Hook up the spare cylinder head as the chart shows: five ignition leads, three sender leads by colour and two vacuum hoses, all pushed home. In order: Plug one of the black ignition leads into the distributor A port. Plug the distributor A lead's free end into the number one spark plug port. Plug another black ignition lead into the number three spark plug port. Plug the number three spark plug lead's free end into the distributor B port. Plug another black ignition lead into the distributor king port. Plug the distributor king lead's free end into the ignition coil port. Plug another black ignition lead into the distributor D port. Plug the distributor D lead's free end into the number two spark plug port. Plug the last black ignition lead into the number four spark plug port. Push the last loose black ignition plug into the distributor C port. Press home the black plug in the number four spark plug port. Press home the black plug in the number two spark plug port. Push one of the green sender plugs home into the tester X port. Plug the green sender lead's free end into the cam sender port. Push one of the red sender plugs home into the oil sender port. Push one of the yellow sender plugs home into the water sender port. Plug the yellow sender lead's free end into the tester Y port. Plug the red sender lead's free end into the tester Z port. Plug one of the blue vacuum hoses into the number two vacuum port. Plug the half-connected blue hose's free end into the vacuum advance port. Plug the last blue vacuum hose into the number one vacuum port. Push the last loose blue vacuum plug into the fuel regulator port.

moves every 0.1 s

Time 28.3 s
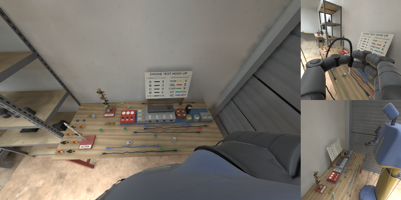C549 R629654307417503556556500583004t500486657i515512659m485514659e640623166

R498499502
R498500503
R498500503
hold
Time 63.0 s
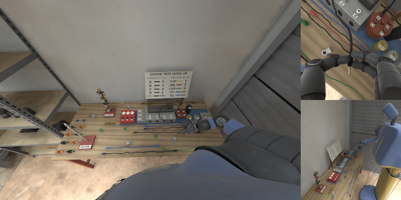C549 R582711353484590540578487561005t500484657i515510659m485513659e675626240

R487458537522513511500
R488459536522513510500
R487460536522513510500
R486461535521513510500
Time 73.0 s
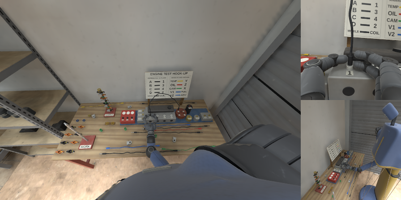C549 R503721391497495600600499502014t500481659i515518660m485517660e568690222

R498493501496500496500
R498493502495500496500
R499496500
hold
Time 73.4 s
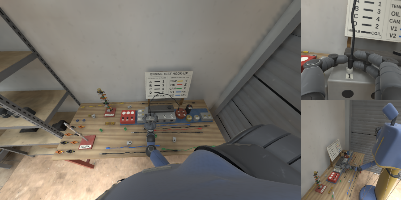C549 R503719392497500600600495503014t500481659i515518660m485517660e569690222

R500499499
hold
Rt500505500i500495500m500495500
hold
Ri500495500
Rt500499500i500495500m500501500
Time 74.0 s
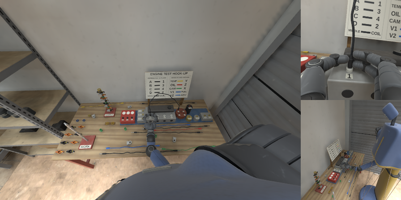C549 R503719392497500600600495503008t500484659i515514660m485515661e569690222

Ri500495500
Ri500494499
Ri500494499
Rt500504498i500497498m500497499
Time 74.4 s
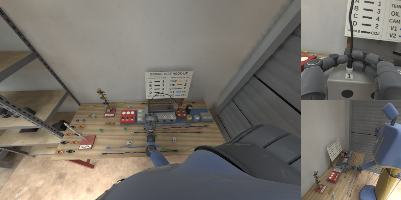C549 R503719392497500600600495503009t500482659i515511661m485516660e569690222

Rt500510494i500493495m500492496
Rt500516491i500488493m500488494
Rt500517490i500487492m500488493
Rm500488494
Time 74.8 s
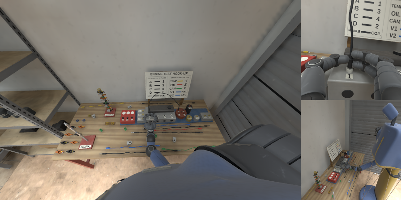C549 R503719392497500600600495503005t500485658i515510660m485514659e569690222

Ri500487492
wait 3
R500501499
R500502499
R499505499
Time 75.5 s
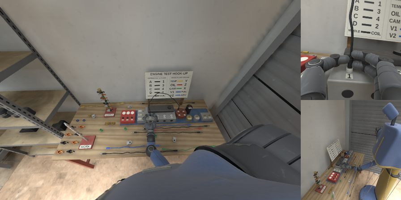C549 R503719393497500600600495503004t500485658i515511660m485513659e569690223

R499508499
R500508499
hold
R500506499
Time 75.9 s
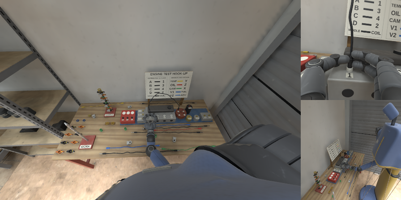C549 R503720393497500600600495503004t500485658i515511660m485513659e569690223

R500504499
R500503499
hold
hold
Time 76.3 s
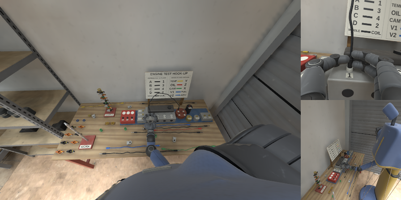C549 R503720393497500600600495503004t500485658i515511660m485513659e569690223

Rt500513492i500488493m500489494
Rt500505496i500497496m500497497
Rt500495500i500507499m500505500
Rt500492501i500511500m500508501
Rt500492502i500511501m500508502
R499498499t500494501i500507501m500506501
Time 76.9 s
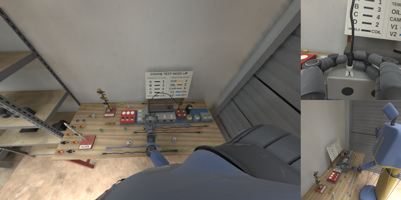C549 R503721392497500600600495503019t500478659i515520660m485520660e569690222

Rt500498500i500502500m500502500
hold
Rt500501500
R499498499
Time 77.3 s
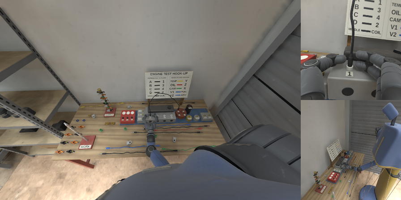C549 R503721392497500600600495503023t500476659i515522660m485522660e569690222

hold
hold
R500498498
hold
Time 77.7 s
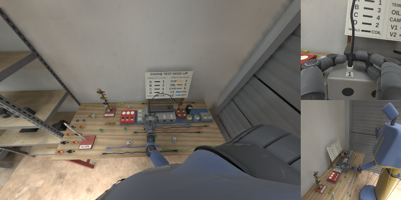C549 R503720392497500600600495503022t500477659i515522660m485522660e569690222

R499498499
R499498499
R499497497
R500497493
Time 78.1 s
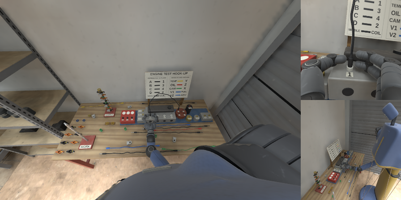C549 R503720391497500600600495503022t500477659i515522660m485522660e569690222

R500494484
R500489473e509494480
R508483469500497501500e526490476
R522478472500492503500e552486479
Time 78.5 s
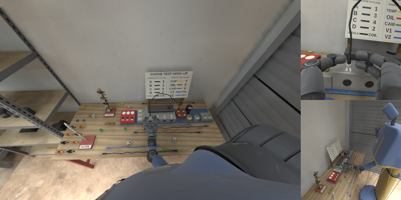C549 R505715381495501600600496505022t500477659i515522660m485522660e574687214

R539479484501486504500e572480482
R554485499501479503500e578475486
R563491509501474502500e575473492
R565493512501472501500e570474502
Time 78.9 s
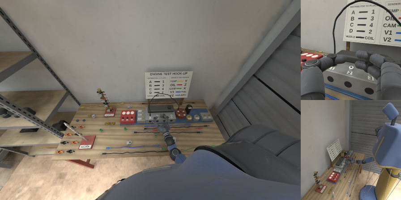C549 R526710381465499594594501535022t500477659i515522660m485522660e602678208

R562494512500473500500e560478512
R555494511500476499500e549483519
R550495510500479499500e549483528
R548494510499480499500e560476539
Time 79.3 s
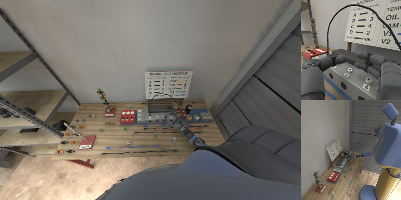C549 R545708384440500580580500560022t500477659i515522660m485522660e623670214

R547494511498481498500
R547495511498481497500
R546494511497481495500
R545493511496482494500
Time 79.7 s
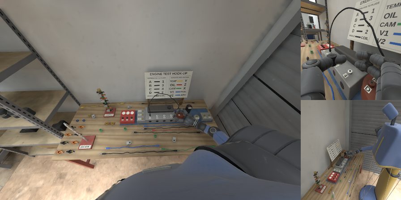C549 R566706388419507559559500581022t500477659i515522660m485522660e649656232

R544493511496483493500
R544494511496484492500
R544493511496484490500
R544493511496484490500e531457556
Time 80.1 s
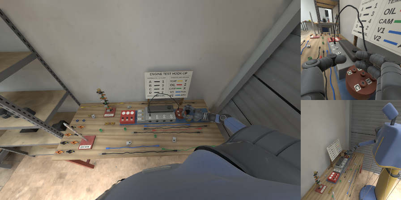C549 R584705391410520538539499592022t500477659i515522660m485522660e668637253

R544492511496485489500e520466555
R544492511496486489500e519460557
R544491512497486488500e521447563
R541492511497487488500
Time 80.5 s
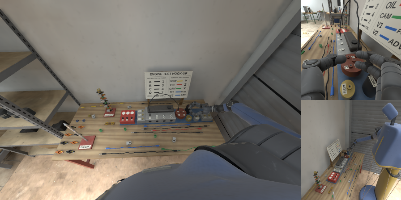C549 R602703395408535519520499598022t500477659i515522660m485522660e676620275

R534493510498490489500
R529494508499492491500
R527494507499493491500e505462541
R527494507499493491500e503459541
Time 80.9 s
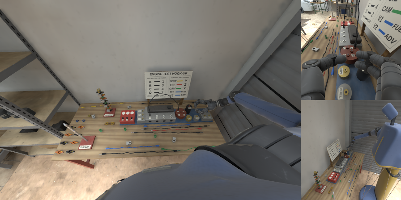C549 R613703398411545509510499600022t500477659i515522660m485522660e680603291

R526494507499494491500e500466536
R525495507499495491500
R524496506500496491500
R524495506500496491500
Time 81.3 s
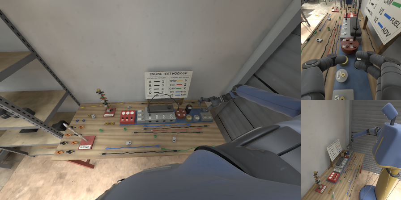C549 R626702402418557502502499600022t500477659i515522660m485522660e681591302

R524495507500496491500
R528495512500497488500
R534496516500498486500
R535496519500499485500
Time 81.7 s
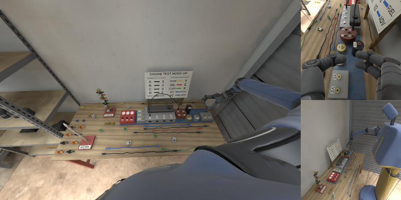C549 R638701407427568499498499600022t500477659i515522660m485522660e678587310

R528499522500500485500
R523501524500500485500
R520502526500500485500
R513505531500500484500
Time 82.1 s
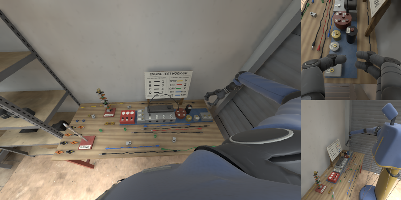C549 R651703419444583499498500600022t500477659i515522660m485522660e673588319

R503510538501500482500
R496515543501500481500
R488523545501500479500
R479533545501500476500
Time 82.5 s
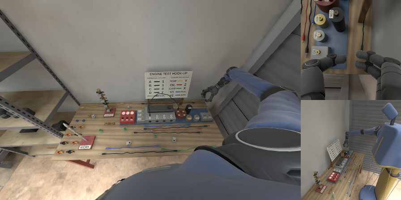C549 R651710435464593499497500600022t500477659i515522660m485522660e662595333

R470542539501500475500
R466546531501501475500
R472538519502501480500
R480525510502500487500
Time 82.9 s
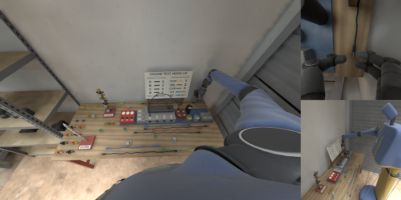C549 R641729448496600500498500600022t500477659i515522660m485522660e647604345

R491512503
R494504500501500497500
hold
hold
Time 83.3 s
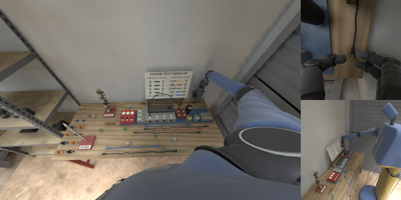C549 R639731449500600500498500600022t500477659i515522660m485522660e644606347

hold
hold
hold
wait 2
R499499498500495500500
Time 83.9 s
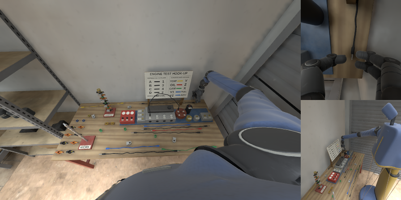C549 R639731449500600500497500600022t500477659i515522660m485522660e644606346

R500501499500490500500
R501502499500486500500
R502503499500483500500
R502504499500481500500
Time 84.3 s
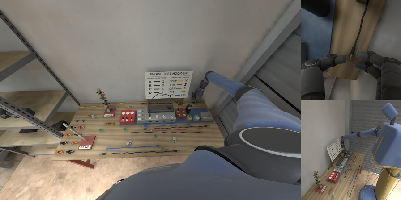C549 R640733449500600500475500597022t500477659i515522660m485522660e643606347

R502504499501481500500
R503503499501481500500
R503503498500481500500
R502504499500481500500
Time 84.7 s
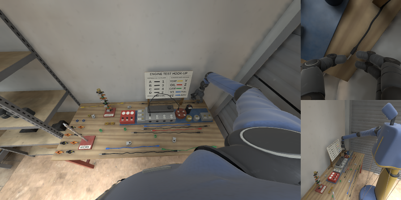C549 R641736450499600500449499586022t500477659i515522660m485522660e642606348

R502505499500481499500
R502504499501482499500
R502503499501482500500
R503503499500481500500
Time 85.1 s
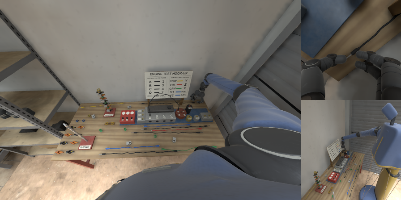C549 R643738450499600500428499569022t500477659i515522660m485522660e641605349

R502504499500481500500
R502504499500481499500
R503504498500481499500
R502503499501481500500e489500510
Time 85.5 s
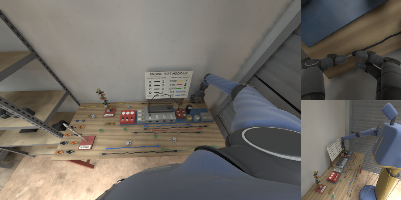C549 R644741450500600500411500546022t500477659i515522660m485522660e639605351

R503503499501482500500
R503503499501482499500
R502505498500482499500
R501509498500485500500
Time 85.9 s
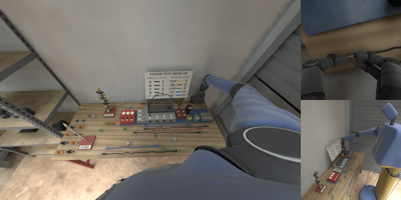C549 R645744450500600500402500521022t500477659i515522660m485522660e638604353

R500512498500490500500
R500511493
R499506488
R499497483
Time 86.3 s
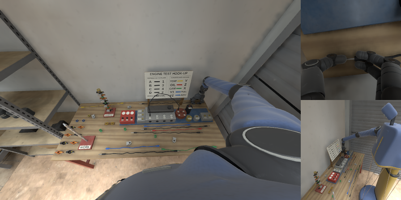C549 R646748447500600500401500515022t500477658i515522660m485522660e637606353

R499487482
R499475488500503500500
R498468495500507501500
R497472499500519501500
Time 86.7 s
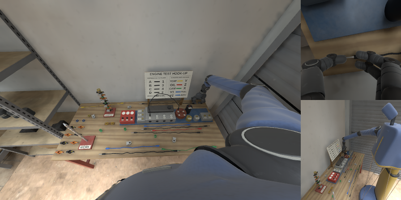C549 R645739444500600501403500523022t500477659i515522660m485522660e647601347

R496481499500531501500
R495488499499538501500
R496490499499539501500
R495489499500539500500
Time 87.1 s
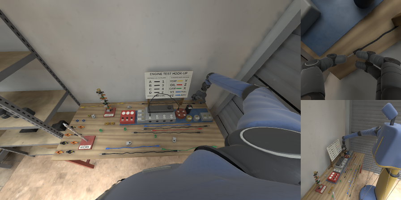C549 R644734444500600500429500570022t500477659i515522660m485522660e649601345

R495490498500538500500
R496492498500538501500e495506502
R497497499500539501500e492507504
R498501499500539500500
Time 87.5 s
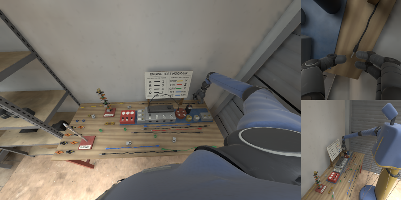C549 R642732444500600501478499598022t500477659i515522660m485522660e650603343

R499504499500537500500
R500503499500528500500
R500501498500518500500
R499499498500508500500
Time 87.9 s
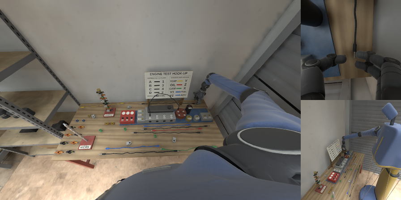C549 R642734444500600500514500599022t500477659i515522660m485522660e648606343

R499498498500502500500
hold
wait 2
R495507503500499500500
R491516506500497500500
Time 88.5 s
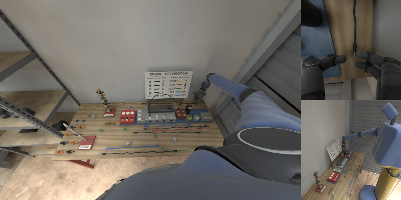C549 R642734444500600500515500599022t500477659i515522660m485522660e647607344

R486525508500496500500
R488526508501496499500
R491523505
R497517501
